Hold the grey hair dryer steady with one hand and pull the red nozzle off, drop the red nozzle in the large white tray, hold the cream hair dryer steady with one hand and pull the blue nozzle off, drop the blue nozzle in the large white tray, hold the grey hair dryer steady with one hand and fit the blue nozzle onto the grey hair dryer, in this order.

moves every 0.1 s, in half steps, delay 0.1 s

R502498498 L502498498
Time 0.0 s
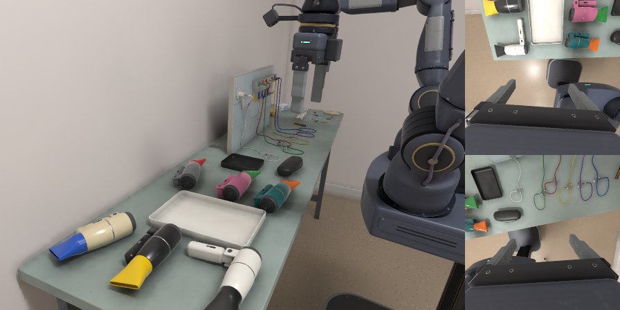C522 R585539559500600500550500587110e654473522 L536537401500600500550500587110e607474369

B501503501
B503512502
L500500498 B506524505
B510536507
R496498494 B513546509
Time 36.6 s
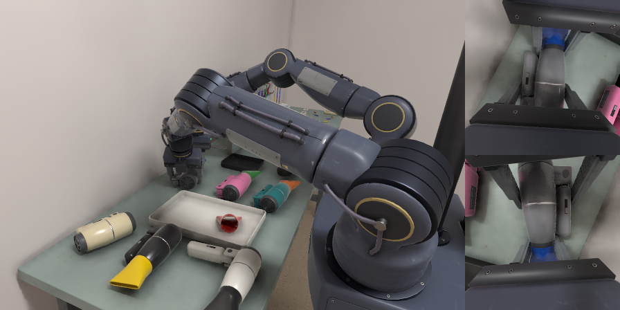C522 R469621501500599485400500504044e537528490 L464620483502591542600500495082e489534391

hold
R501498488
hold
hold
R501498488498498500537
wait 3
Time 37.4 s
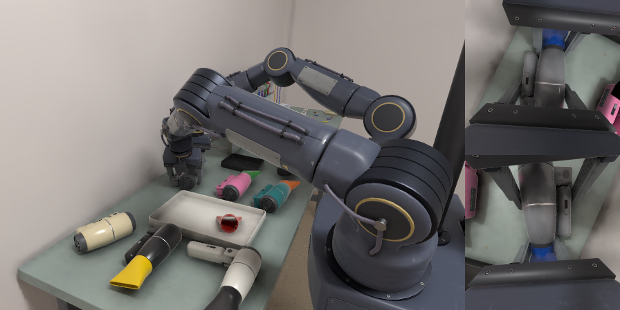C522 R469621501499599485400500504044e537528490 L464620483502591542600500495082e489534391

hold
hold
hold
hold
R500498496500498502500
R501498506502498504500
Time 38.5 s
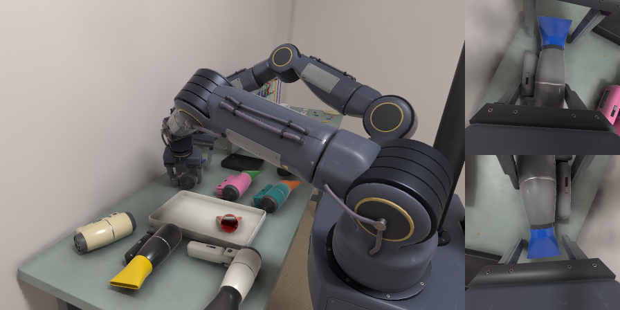C522 R469620513487599493401487504081e542525494 L464620483502590543600500496082e489534392

R502492542509502513500
R500494522505500507500
R501496506
hold
R502498496502500500460
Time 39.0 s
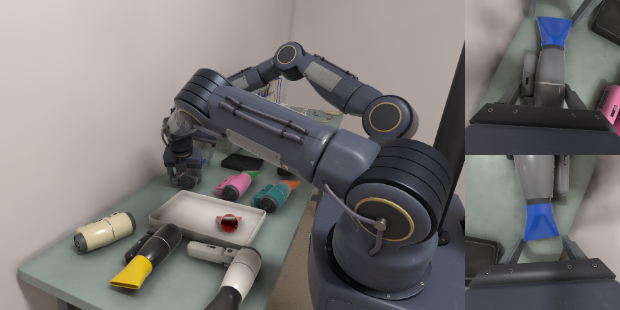C522 R469619519481598497402481504081e545524496 L464620483502590543600500496082e489534392

hold
R500498498500500500500
hold
hold
hold
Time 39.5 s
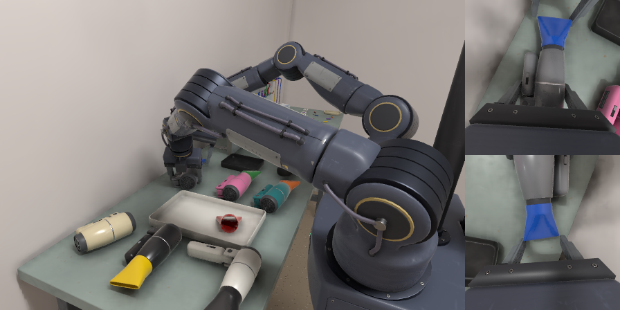C522 R469619519481598497402481504056e545524496 L464620483502590543600500496082e489534392

hold
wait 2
R503498494
R501498490
R501498486
R500498480
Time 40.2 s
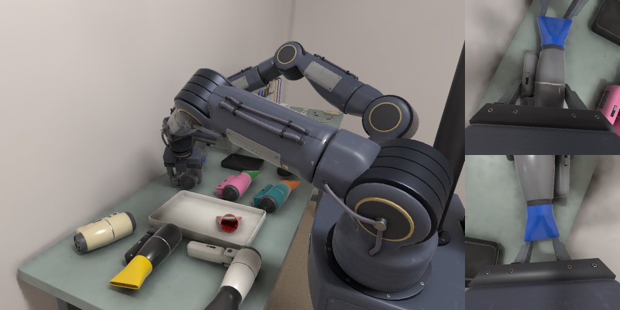C522 R469619519481598497402481504041e545523496 L464620483502590543600500496082e489534391

R501496474
R499496472
R499498468
R498500464
R498500464
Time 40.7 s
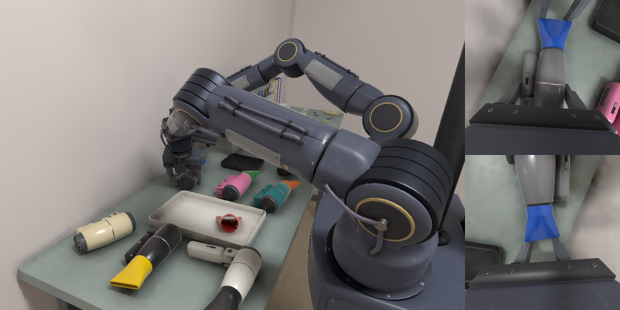C522 R469619516481598499402481505041e545521495 L464620482503591542600499495082e488534391

hold
R498496480
R499496490494496499540
R500496500
R500496504
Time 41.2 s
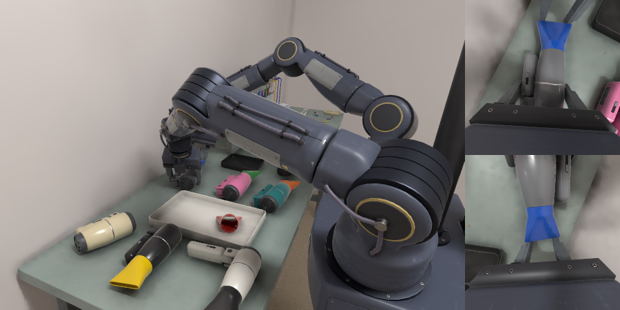C522 R469619516481598499402481504041e544522495 L464620482502590543600500495082e488534391

R502496504
R500498500
R499500492494498501500
R500502484490498501500
R502504480486498501500
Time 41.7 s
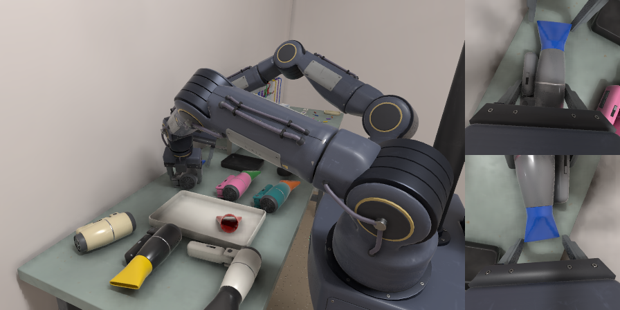C522 R468619516481598495402481504081e545524496 L464620483502591542600500496082e489534392

R500504480486498501500
R499502488
R501498494
hold
R500498496500500502460
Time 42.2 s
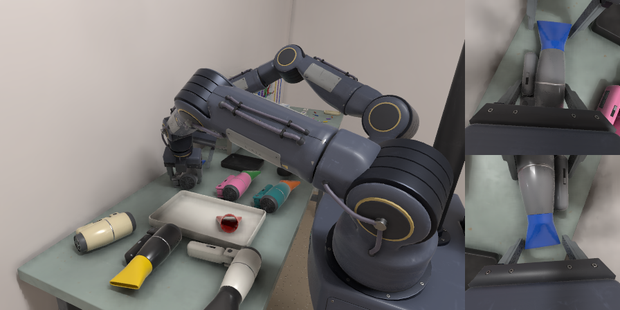C522 R468620513481597487402481504081e545526497 L464620483502591542600500496082e489534392

R500498498500500500460
R502498498500500500460
hold
R502498498500500500460
R502498498500500500490
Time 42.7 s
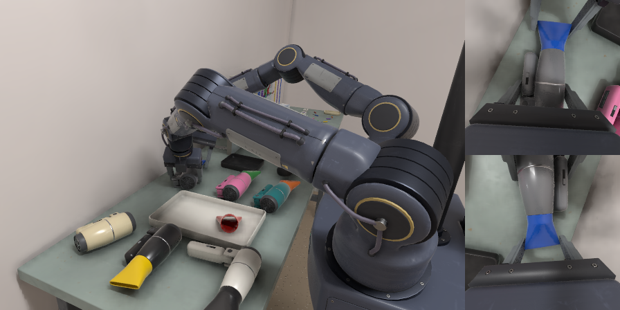C522 R468620513481597487402481504068e545526498 L464620483502591542600500496082e489534392

R502498500500500500490
R502498504500500500490
R501498506
hold
hold
hold
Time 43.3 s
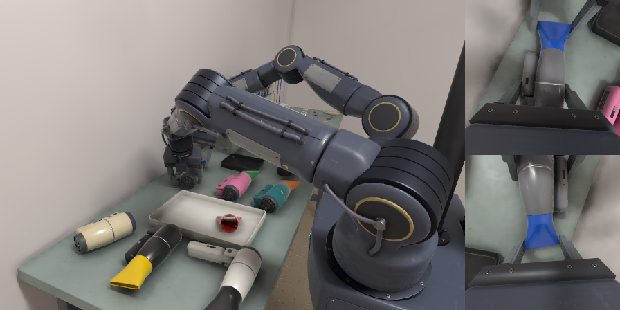C522 R468620513481597486402481504068e545526498 L465620484502591542600500496082e489534392

hold
hold
R502498498502500500523
R503498494 L501498494500500500521
hold
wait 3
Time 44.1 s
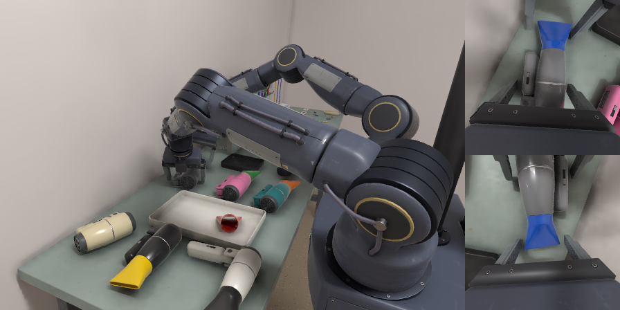C522 R468620513481597487402481504091e545526498 L464620483502591542600500496103e489534392

hold
R500494496
R502482496
R506464497 L502496496
R515434495 L501488492
R519408492500500500519 L501474486
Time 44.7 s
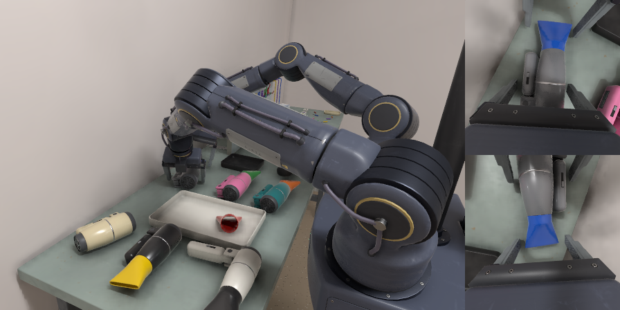C522 R469616513481597487402481504091e548521497 L465620483502591542600499496103e489533391

R521394490 L500454476
R521398492 L499436468502500500507
R517420494 L498424464
R511450495 L500422462500500500500
R504476496 L500424464
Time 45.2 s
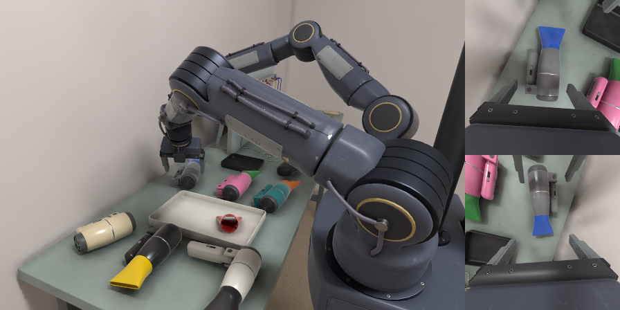C522 R474593511481597487402481504110e555507495 L464606477502590543600500496103e488520382

L499430466
L501446472
L502466480
L501482490
hold
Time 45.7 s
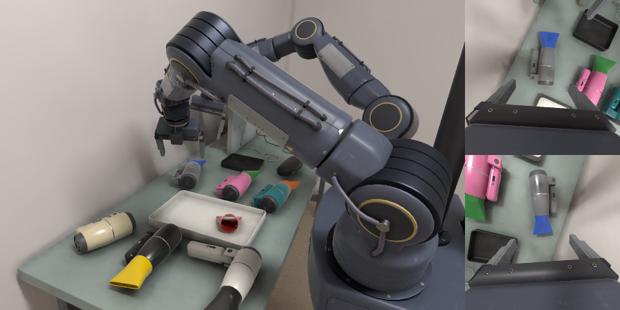C522 R474591511481597487402481504110e555507494 L464592470502590543600500496110e489511376

hold
hold
hold
hold
hold
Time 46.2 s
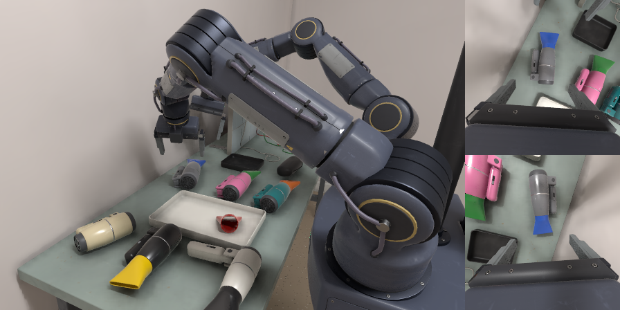C522 R474591511481597487402481504110e555507494 L464592470502590543600500496110e489511376

hold
hold
hold
hold
hold
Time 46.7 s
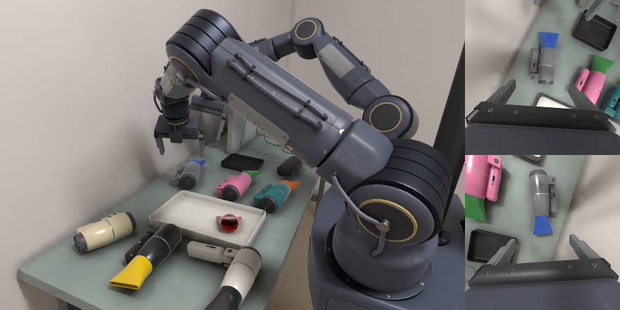C522 R474591511481597487402481504110e555507494 L464592470502590543600500496110e489511376

done
